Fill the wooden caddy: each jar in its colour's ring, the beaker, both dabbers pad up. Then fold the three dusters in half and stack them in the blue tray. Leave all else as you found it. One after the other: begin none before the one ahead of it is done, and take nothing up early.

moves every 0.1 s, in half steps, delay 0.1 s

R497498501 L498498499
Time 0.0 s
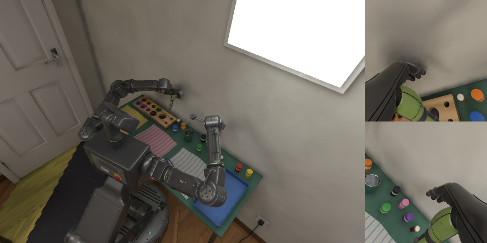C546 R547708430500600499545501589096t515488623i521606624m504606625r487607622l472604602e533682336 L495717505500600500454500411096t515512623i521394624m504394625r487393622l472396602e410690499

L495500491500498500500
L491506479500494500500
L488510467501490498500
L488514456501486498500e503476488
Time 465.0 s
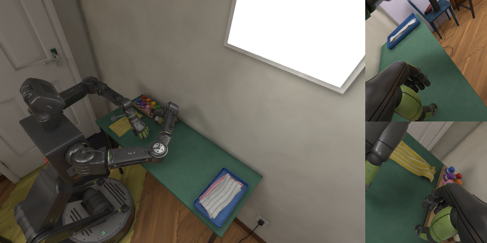C546 R465746484500600500424500565037t515521624i521572625m504573625r488573622l472575609e476704397 L438746454500600500424500565037t515479624i521428625m504427625r488427622l472425609e359695514

R429498540 L435498542e436498534
R428498548498500499500e482496547 L432498547498500499500e429500535
R431500551e479492556 L433500552
R432500554499500497500e475494555 L434502553498500499500
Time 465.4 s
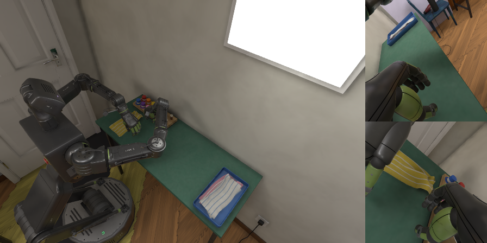C546 R448746495501600498424502566037t515521624i521572625m504573625r488573622l472575609e472703406 L422746466501600499424501565037t515479624i521428625m504427625r488427622l472425609e342695522

R432502554e471496559 L434502553499500497500
R434502554499500497500 L434502553499500497500
R434502554499500497500 L434502553498500499500
R433502552499500497500 L434502553498500499500
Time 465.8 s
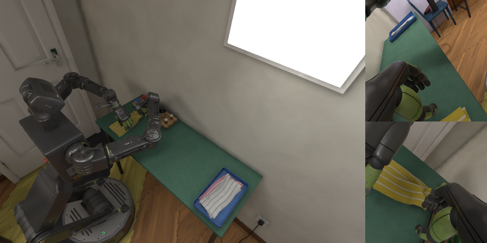C546 R436747506503600497424504565037t515521624i521572625m504573625r488573622l472575609e465702419 L410747476503600498424503565037t515479624i521428625m504427625r488427622l472425609e323697525

R435502551 L437502552498500499500
R439506548501500498500 L441506547498500499500
R443510543e454494552 L447510543498500499500
R452516536500500500500e456498542 L455516535e445504492
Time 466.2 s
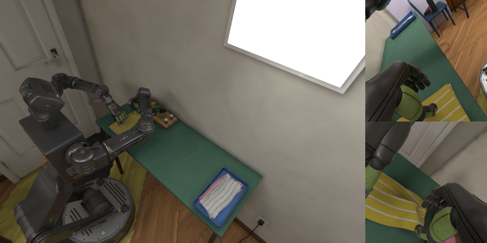C546 R422749517504600497425505565037t515521624i521572625m504573625r488573622l472575609e455702431 L397749487504600496424506565037t515479624i521428625m504427625r488427622l472425609e305700524

R462518529 L463518530
R471518522 L473518523
R475516518 L477518519
R482512512 L481512514
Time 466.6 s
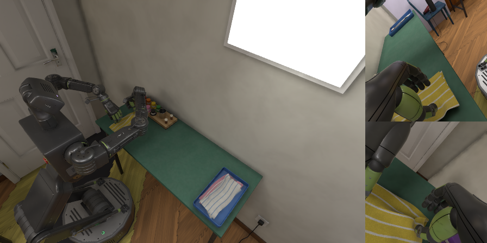C546 R415753523504600496424505565037t515521624i521572625m504573625r488573622l472575609e447703437 L390753493504600496424506565037t515479624i521428625m504427625r488427622l472425609e297700523

R486508507 L486508507
L494504504
R498498499
hold
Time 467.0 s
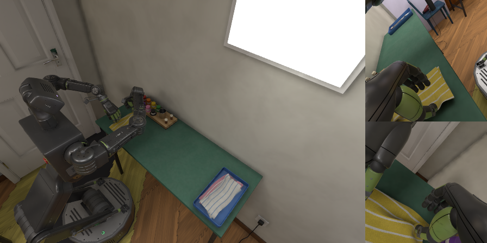C546 R413754524504600496424505565037t515521624i521572625m504573625r488573622l472575609e445704438 L388754495504600496424506565037t515479624i521428625m504427625r488427622l472425609e295701522

hold
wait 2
R502498494 L502498496
L502498494
hold
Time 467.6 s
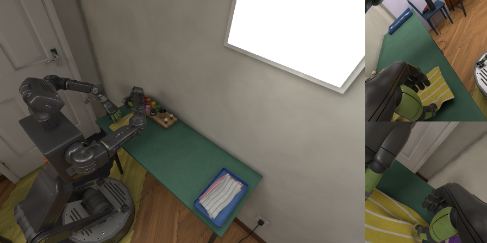C546 R413754524504600497424505565037t515521624i521572625m504573625r488573622l472575609e446704438 L388754494504600496424506565037t515479624i521428625m504427625r488427622l472425609e296701522

hold
hold
R503502493500498500500
R505506489502498501500
R507510488504498502500
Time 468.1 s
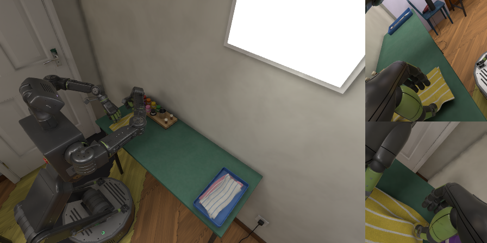C546 R413755523504600497424505565037t515521624i521572625m504573625r488573622l472575609e447705437 L388754494504600496424506565037t515479624i521428625m504427625r488427622l472425609e296701522

R508512486503498503500
R508514486503498503500
R508514486503496503500
R505516487
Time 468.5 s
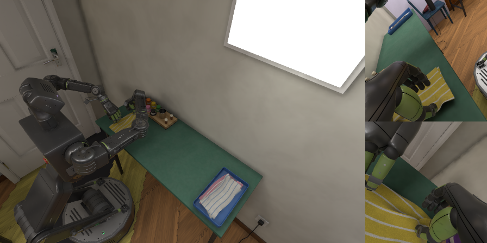C546 R415758521502600499423502564037t515521624i521572625m504573625r488573622l472575609e449708434 L388754494504600496424506565037t515479624i521428625m504427625r488427622l472425609e296701522

R505516489
R503516493502500501500
R502518496
R502516496
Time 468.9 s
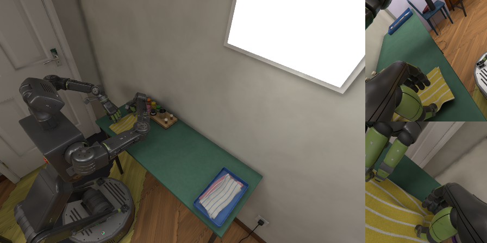C546 R416763520501600500422500563037t515521624i521572625m504573625r488573622l472575609e450711433 L388754494504600496424506565037t515479624i521428625m504427625r488427622l472425609e296701522

R502512496
R502508496
R501506498
R501504498
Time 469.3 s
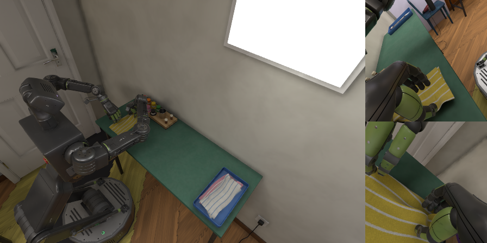C546 R416765520501600500422500563037t515521624i521572625m504573625r488573622l472575609e450712433 L388754494504600496424506565037t515479624i521428625m504427625r488427622l472425609e296701522

R499500497
hold
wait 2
R501500498
R501502498
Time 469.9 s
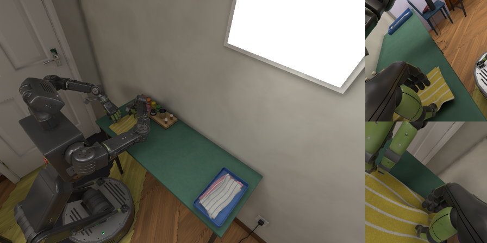C546 R416766520501600500422500563037t515521624i521572625m504573625r488573622l472575609e450713433 L388754494504600496424506565037t515479624i521428625m504427625r488427622l472425609e296701522

R499502497
R499502497
R499504497
R500504496
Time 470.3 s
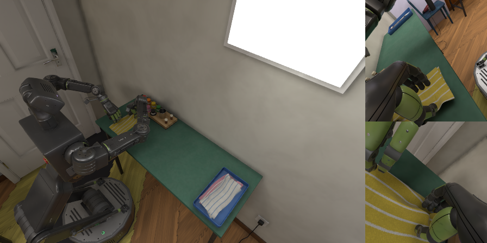C546 R416767520501600500422500563037t515521624i521572625m504573625r488573622l472575609e449713433 L388754494504600496424506565037t515479624i521428625m504427625r488427622l472425609e296701522

R500504496
R501502498
R501502498
R501504498 L501498498
